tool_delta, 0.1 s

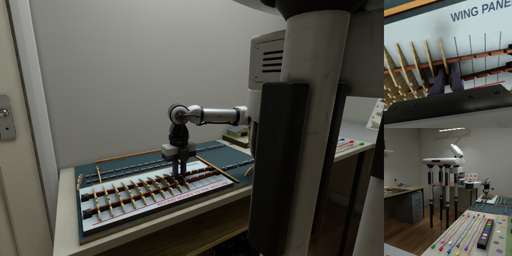R -45 338 670, 0 100 0, 86 0 50, 16. Base. Camera 388, 0 24 97, 100 0 0

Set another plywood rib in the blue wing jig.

R500500491
